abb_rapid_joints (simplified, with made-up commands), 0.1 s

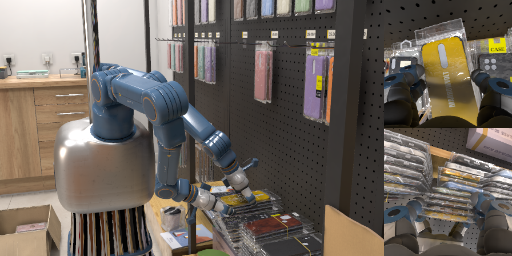R joints 72 66 8 125 -54 -60 -137, 350 -334 99, 86 9 -50, -17 98 -12, 73, tips 0 -49 116, 16 46 118, -15 49 118. L joints -68 106 -32 46 -9 40 162, 444 -323 126, 52 6 -85, -3 -100 -9, 74, tips 0 49 116, 15 -47 117, -15 -48 117. Torso joints 102. Camera -77 -1513 653, 26 94 -22, 96 -27 -1
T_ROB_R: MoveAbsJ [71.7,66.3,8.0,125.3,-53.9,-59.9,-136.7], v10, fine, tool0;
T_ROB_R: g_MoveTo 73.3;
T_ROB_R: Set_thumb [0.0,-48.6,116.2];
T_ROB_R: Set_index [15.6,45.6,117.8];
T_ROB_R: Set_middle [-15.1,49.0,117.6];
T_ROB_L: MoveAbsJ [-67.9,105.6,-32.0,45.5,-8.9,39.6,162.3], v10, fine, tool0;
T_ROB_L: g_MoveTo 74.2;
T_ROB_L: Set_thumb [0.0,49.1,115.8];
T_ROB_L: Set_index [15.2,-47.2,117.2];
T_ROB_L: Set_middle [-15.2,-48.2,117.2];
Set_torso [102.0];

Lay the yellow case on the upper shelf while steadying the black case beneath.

T_ROB_R: g_MoveTo 58.5;
T_ROB_R: Set_thumb [0.0,-46.7,116.2];
T_ROB_R: Set_index [15.5,44.9,117.7];
T_ROB_R: Set_middle [-14.5,44.3,117.6];
T_ROB_L: g_MoveTo 58.1;
T_ROB_L: Set_thumb [0.0,42.8,115.9];
T_ROB_L: Set_index [15.2,-43.5,117.2];
T_ROB_L: Set_middle [-15.4,-43.3,117.2];
